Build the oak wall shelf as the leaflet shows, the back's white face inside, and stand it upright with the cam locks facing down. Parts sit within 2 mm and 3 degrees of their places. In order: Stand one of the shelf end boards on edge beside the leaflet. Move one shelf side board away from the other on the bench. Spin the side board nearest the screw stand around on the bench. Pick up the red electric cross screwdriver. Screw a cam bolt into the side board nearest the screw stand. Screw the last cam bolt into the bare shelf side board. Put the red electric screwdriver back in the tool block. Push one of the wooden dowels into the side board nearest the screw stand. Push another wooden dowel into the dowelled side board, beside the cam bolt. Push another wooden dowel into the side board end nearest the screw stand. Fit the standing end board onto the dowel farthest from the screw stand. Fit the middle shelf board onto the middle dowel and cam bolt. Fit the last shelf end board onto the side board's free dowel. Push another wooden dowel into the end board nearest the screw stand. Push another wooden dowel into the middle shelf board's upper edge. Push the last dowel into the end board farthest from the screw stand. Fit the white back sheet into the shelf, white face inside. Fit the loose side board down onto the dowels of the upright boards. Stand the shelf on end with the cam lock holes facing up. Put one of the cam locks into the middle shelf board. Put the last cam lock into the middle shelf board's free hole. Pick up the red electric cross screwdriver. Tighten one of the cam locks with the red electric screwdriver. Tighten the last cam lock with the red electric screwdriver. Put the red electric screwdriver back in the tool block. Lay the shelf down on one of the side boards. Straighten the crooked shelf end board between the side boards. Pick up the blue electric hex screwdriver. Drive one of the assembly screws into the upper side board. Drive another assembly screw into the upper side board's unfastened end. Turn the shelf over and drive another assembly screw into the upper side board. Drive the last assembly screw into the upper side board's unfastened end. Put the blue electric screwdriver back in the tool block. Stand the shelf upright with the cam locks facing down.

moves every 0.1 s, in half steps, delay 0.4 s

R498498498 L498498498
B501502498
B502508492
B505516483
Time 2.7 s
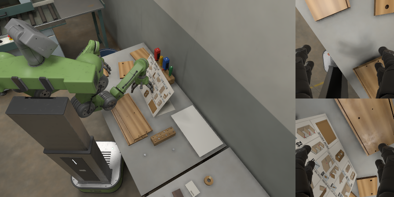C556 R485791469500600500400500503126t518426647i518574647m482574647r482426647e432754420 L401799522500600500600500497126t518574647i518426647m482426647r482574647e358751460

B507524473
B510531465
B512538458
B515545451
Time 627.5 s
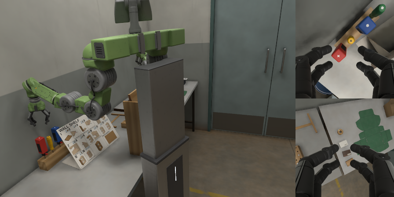C521 R480586695490587549564468570022t519481647i518519647m482519647r482482647e498576602 L316639538491599508593505537049t519533647i518467647m482467647r482533647e390593499

L492524471494496495500
L497506488497498498500
hold
hold
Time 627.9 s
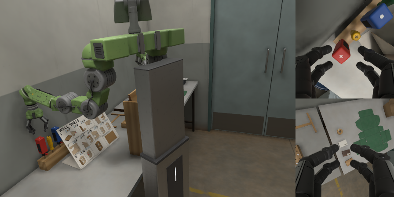C521 R479586695491587549564467570022t519481647i518519647m482519647r482482647e498576602 L314649532498600502592501538049t519533647i518467647m482467647r482533647e386594499

hold
hold
L504528495498498496500
L505556494499496494500
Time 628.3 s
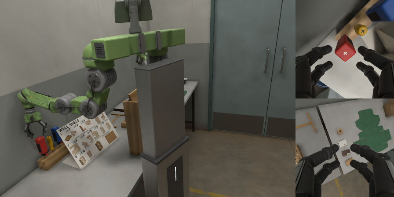C521 R480586695491587549564467570022t519481647i518519647m482519647r482482647e498576602 L313652529499600500592501539049t519533647i518467647m482467647r482533647e384595498

L504568495
L500562497498498499500
L501566498
L500560500
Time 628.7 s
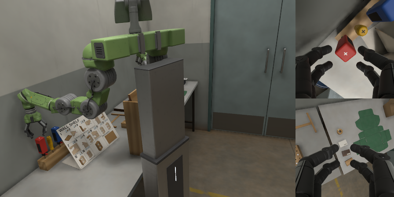C521 R480586695491587549564467570022t519481647i518519647m482519647r482482647e498576602 L313654529499600500592501539049t519533647i518467647m482467647r482533647e385596498

L500560500
L498552499
L500532497
Lt500497500i500503500m500503500r500497500
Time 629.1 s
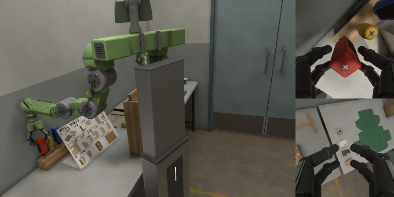C521 R480586695491587549564467570022t519481647i518519647m482519647r482482647e498576602 L314668528501600500591499540049t519533647i518467647m482467647r482533647e384601498

L501498498t500491500i500509500m500509500r500491500
Lt500488500i500512500m500512500r500487500
Lt500488500i500512500m500513500r500487500
Lt500495499i500508498m500508498r500492498
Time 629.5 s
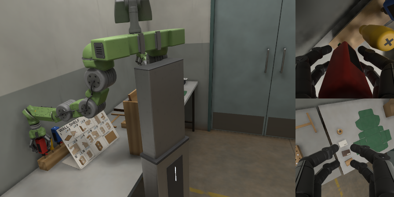C521 R479586695491587549564467570022t519481647i518519647m482519647r482482647e498576602 L313679528500600500592500540049t519533647i518467647m482467647r482533647e384604498

Lt500483493i500525490m500524490r500477490
Lt500470483i500543475m500539476r500461476
Lt500464477i500549465m500545468r500456468
Lt499467481i500545470m500540473r500460473
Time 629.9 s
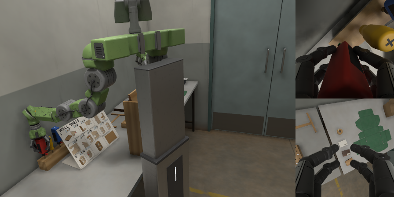C521 R480586695491587549564467570022t519481647i518519647m482519647r482482647e498576602 L313679528500600500592500540029t519522647i518477647m482478647r482522647e384604499

Lt499466480i500549465m500544469r500457470
hold
hold
hold
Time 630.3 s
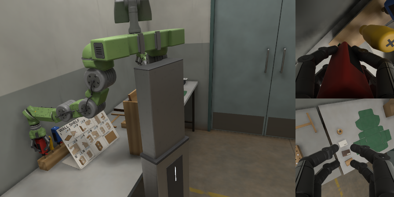C521 R479586695491587549564467570022t519481647i518519647m482519647r482482647e498576602 L313679528500600500592500540022t520518645i518480646m482484645r482516644e384605498

L501470498e492476504
L501444498
L503428500t498466479m500544467r500457468
L504426498
L504426495500500497500
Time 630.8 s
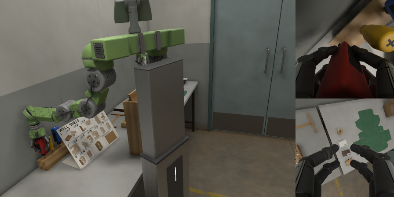C521 R479586695491587549564467570022t519481647i518519647m482519647r482482647e498576602 L313679528500600500592500540022t520518645i518480646m482484645r482516644e384605498

L507428491501504498500
L520428475503508502500
L533424458506514505500
L543420445508518509500
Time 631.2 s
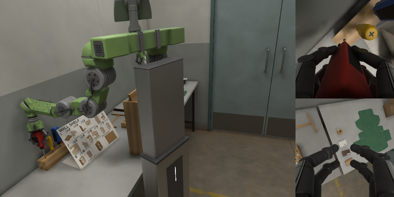C521 R479586695491587549564467570022t519481647i518519647m482519647r482482647e498575602 L313665528500600500592500540022t520518645i518480646m482484645r482515644e385599498

L547416440510520510500
L544420448505522509500
L535430462502522507500
L526446480501520506500e520490488
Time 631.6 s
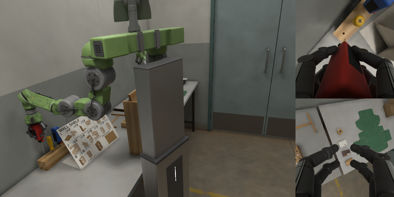C521 R479586695491587549564467570022t519481647i518519647m482519647r482482647e498575602 L318650522497600503594502533022t520518645i518480646m482484645r482515644e390597494

L520458490500518503500e512492494
L520460498496520502500e507488501
L520458500495522503500e505488504
L513470500
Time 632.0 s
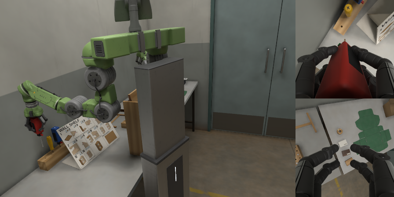C521 R480586695491587549564467570022t519481647i518519647m482519647r482482647e498575602 L326634513490599508598508518022t520518645i518480646m482484645r482515644e401596487

L507486498500504500500
hold
hold
hold
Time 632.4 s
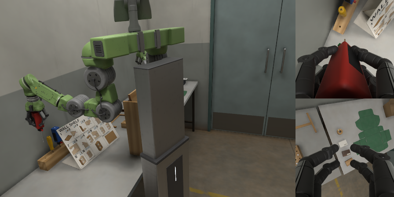C521 R479586695491587549564467570022t519481647i518519647m482519647r482482647e498575602 L329626513488599508599511504022t520518645i518480646m482484645r482515644e404594486

hold
L502498497 B499499500
B496496500
B491491500
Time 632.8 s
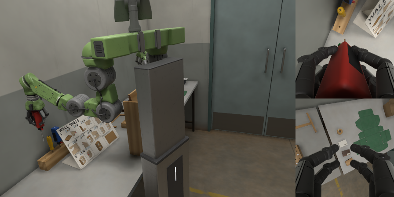C521 R479586695491587549564467570022t519481647i518519647m482519647r482482647e498575602 L330625513489599508599511503022t520518645i518480646m482484645r482515644e404594486

B487486500
B482482499
B478477499
B474473499
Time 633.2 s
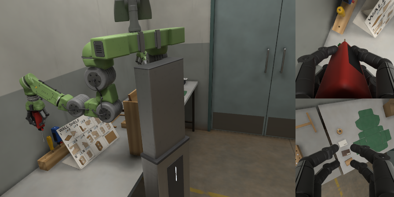C521 R480586695491587549564467570022t519481647i518519647m482519647r482482647e499575602 L330626513489599508599511503022t520518645i518480646m482484645r482515644e405594486

B470469500
B466465499
B463462499
B460459499
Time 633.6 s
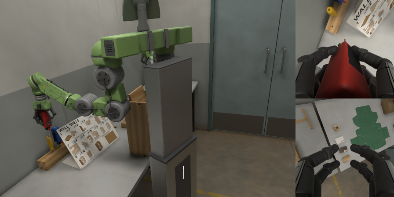C521 R493586695491587549564467569022t519481647i518519647m482519647r482482647e510575602 L343626514489599508599511503022t520518645i518480646m482484645r482515644e416594487

B457456499
B455453499
B453451499
B451449499
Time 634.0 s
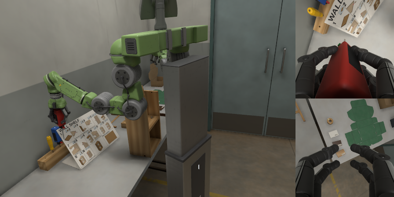C521 R514586696491587549564467569022t519481647i518519647m482519647r482482647e530575603 L364626515489599508599511503022t520518645i518480646m482484645r482515644e436594488

B450449499
B449448498
B448447498
B449447499
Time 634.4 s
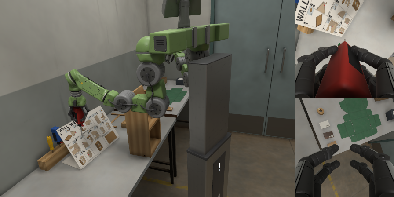C521 R544586697491587549564467569022t519481647i518519647m482519647r482482647e558575604 L393626516489599508599511503022t520518645i518480646m482484645r482515644e464594489

B449448499
B450448499
B451449499
B453451499
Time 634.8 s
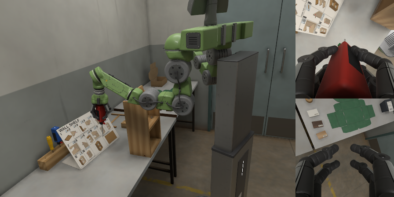C521 R577586698491587549565467569022t519481647i518519647m482519647r482482647e590575605 L425625518489599508599511502022t520518645i518480646m482484645r482515644e495594490

B455454498
B457456499
B460459499
B462461499
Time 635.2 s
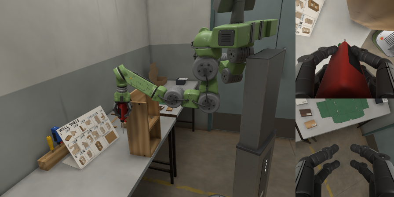C521 R608586699491587549565467569022t519481647i518519647m482519647r482482647e621575606 L456625519489599508599511502022t520518645i518480646m482484645r482515644e526594491

B465465499
B470469499
B474473499
B478476500
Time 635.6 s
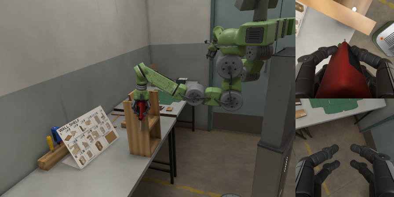C521 R635586700492587549565468568022t519481647i518519647m482519647r482482647e649575606 L482625520489599508599511501022t520518645i518480646m482484645r482515644e553594492

B482481500
B486486500
B490491499
B495495500
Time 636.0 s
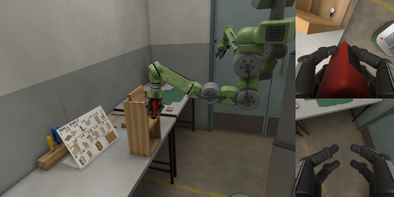C521 R654586700492587549565468568022t519481647i518519647m482519647r482482647e668575606 L500625521489599508599511501022t520518645i518480646m482484645r482515644e572594493

hold
hold
hold
hold
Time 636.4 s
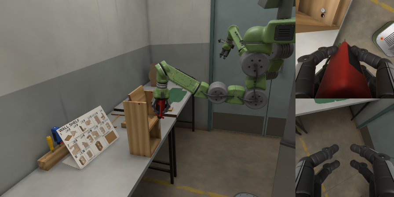C521 R662586700492587549565468568022t519481647i518519647m482519647r482482647e677575606 L508625521489599508599511501022t520518645i518480646m482484645r482515644e581594493

hold
L507492498
L510478500500508503500
L513466503499516504500e502494504
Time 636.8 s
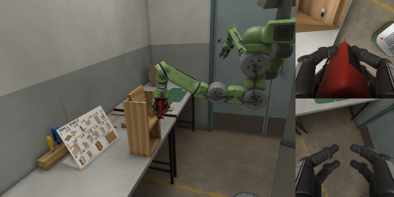C521 R661586700492587549565467568022t519481647i518519647m482519647r482482647e678575606 L507626521489599508599511501022t520518645i518480646m482484645r482515644e582594493

L512466504498518503500e499494504
L509472507496516502500
L511472519494518501500
L511472531492524501500
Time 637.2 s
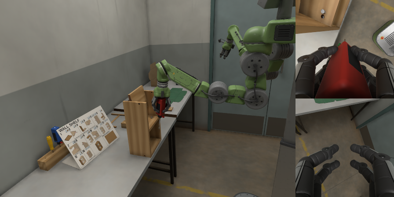C521 R662586700492587549565467568022t519481647i518519647m482519647r482482647e678575606 L509623521488599509599512497022t520518645i518480646m482484645r482515644e582593493

L506480548488526499500
L498492557488524496500
L495500552491516495500
L495506539492512497500
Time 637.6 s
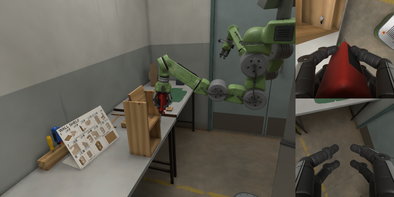C521 R661586700492587549565467568022t519481647i518519647m482519647r482482647e678576606 L511617525488599506598513483022t520518645i518480646m482484645r482515644e583591494

L488514534491510495500
L486520534489508494500e472490536
L491512521492504497500e481492524
L498502506e494498511
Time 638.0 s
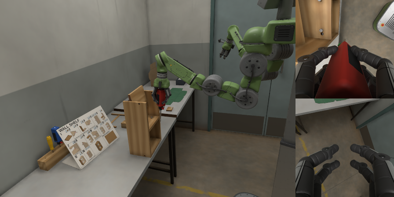C521 R661586700492587549565467568022t519481647i518519647m482519647r482482647e678576606 L510616536491600500594509468022t520518645i518480646m482484645r482515644e578586501

hold
L504496495502500501500
hold
L497498498
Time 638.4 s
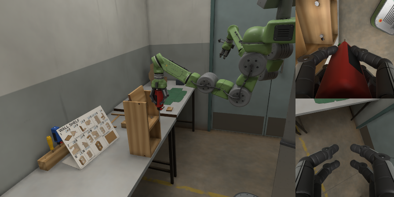C521 R661586700492587549565467568022t519481647i518519647m482519647r482482647e678575606 L508620542494600494593503463022t520518645i518480646m482484645r482515644e573584507

L476498504e479490511
L456498511e462482519
L445498515e455478521
L442498515
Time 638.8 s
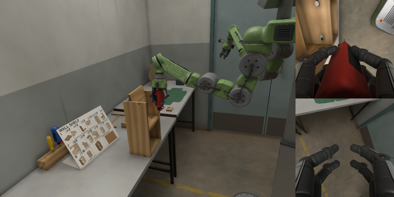C521 R662586700492587549565467568022t519481647i518519647m482519647r482482647e678575606 L508620542494600494593503463022t520518645i518480646m482484645r482515644e574584507

L443496514500502503500
L444496512
L446498513
L450498514t499466479i499549465m499544467r499457469
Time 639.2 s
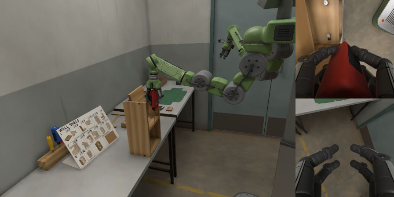C521 R661586700492587549565467568022t519481647i518519647m482519647r482482647e678575606 L498620544495600494593503463022t520518645i518480646m482484645r482515644e567581510

L469496506
hold
hold
hold
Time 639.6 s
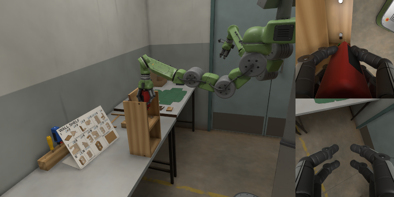C521 R661586700492587549565467568022t519481647i518519647m482519647r482482647e678575606 L486621548494600493592503462022t520518645i518480646m482484645r482515644e557576514

L504496498502500501500
L503496500
L503500502
L507508508499500502500
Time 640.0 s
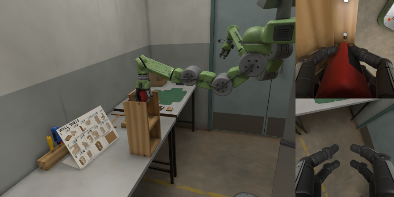C521 R661586700492587549565467568022t519481647i518519647m482519647r482482647e678575606 L483621549494600494592504462021t520517645i518480646m482484645r482515644e554574516

L510514513
L512516514499498502500
L510512510
hold
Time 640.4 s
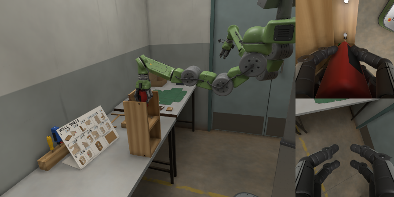C521 R661586700492587549565467568022t519481647i518519647m482519647r482482647e678575606 L483621549493600494592504462021t520517644i518480646m482484645r482515644e554575516

hold
hold
hold
hold
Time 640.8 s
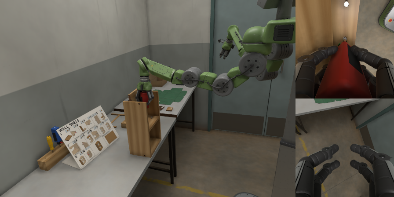C521 R661586700492587549565467568022t519481647i518519647m482519647r482482647e678575606 L485625552492599493593504463021t520517645i518480646m482484645r482515644e555577517

hold
L504496495
hold
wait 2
L501500498
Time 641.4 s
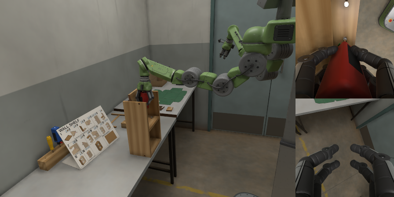C521 R661586700492587549565467568022t519481647i518519647m482519647r482482647e678575606 L485625552492599493593505463021t520517644i518480646m482484645r482515644e555577517

L501502498499502502500
L501504498
L502504497500500500500
L502504497
L502506497
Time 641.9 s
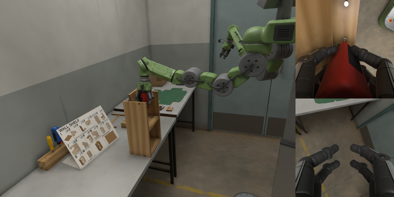C521 R661586700492587549565467568022t519481647i518519647m482519647r482482647e678575606 L484626552492599493593505463021t520517644i518480646m482484645r482515644e555577517

hold
hold
hold
hold
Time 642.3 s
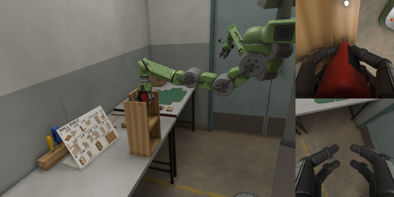C521 R662586700492587549565467568022t519481647i518519647m482519647r482482647e678575606 L484626552492599493593505462021t520517644i518480646m482484644r482515644e555578518

hold
hold
hold
hold
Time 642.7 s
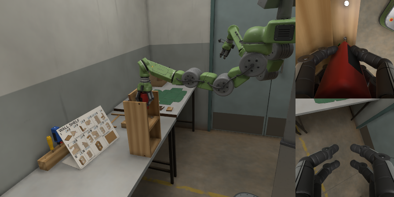C521 R662586700492587549565467568022t519481647i518519647m482519647r482482647e678575606 L484626552492599493592505462021t520517644i518480646m482484644r482515644e555578518

hold
hold
hold
hold
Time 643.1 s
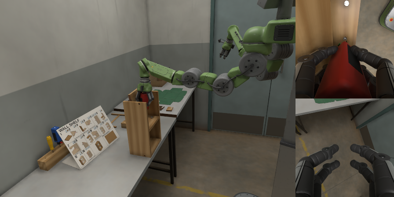C521 R661586700492587549565467568022t519481647i518519647m482519647r482482647e678575606 L484627552492599493593505462021t520517644i518480646m482484644r482515644e555578518

hold
R500498497
hold
hold
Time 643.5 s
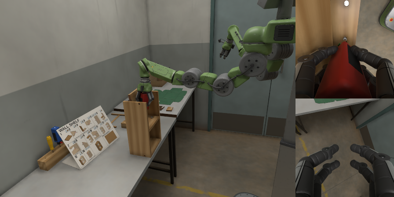C521 R662586700492587549565467568022t519481647i518519647m482519647r482482647e678575606 L484627552492599493593505462021t520517644i518480646m482484644r482515644e555578518

hold
hold
hold
Lt498467480m499544467r499457469
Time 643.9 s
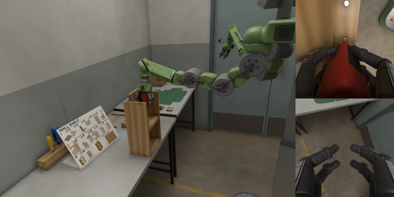C521 R661586700492587549565467568022t519481647i518519647m482519647r482482647e678575606 L484627552492599493593505462021t520517644i518480646m482484644r482515644e555578518

hold
hold
hold
hold
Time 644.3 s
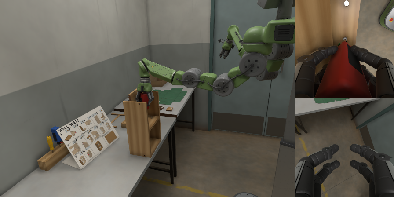C521 R661586700492587549565467568022t519481647i518519647m482519647r482482647e678575606 L484627552492599493593505462021t520517644i518480646m482484644r482515644e555578518

hold
hold
hold
hold
